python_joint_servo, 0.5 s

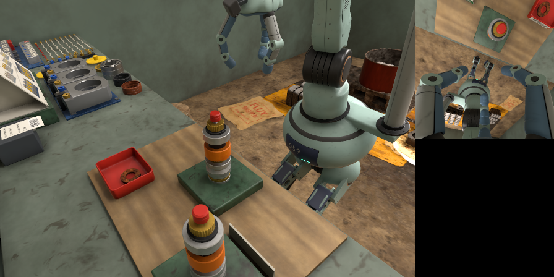R joints -16 -6 85 -3 90 112, 367 89 1160, 1 0 -100, -12 -99 0, 70, tips 0 -43 147, 37 21 146, -37 21 147. Torso joints 156. Base. Camera 734 474 1365, -43 -68 -60, -81 58 -7
arm.servo_j([-0.273, -0.113, 1.490, -0.053, 1.567, 1.961])
arm.gripper.move(0.070)
arm.move_thumb(0.000, -0.043, 0.147)
arm.move_index(0.037, 0.021, 0.146)
arm.move_middle(-0.037, 0.021, 0.147)
torso.move(0.156)
base.move(0.000, 0.000, 0.000)

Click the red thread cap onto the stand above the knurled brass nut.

arm.servo_j([-0.280, -0.136, 1.510, -0.052, 1.576, 1.968])
arm.move_thumb(0.000, -0.043, 0.146)
arm.move_middle(-0.038, 0.021, 0.146)
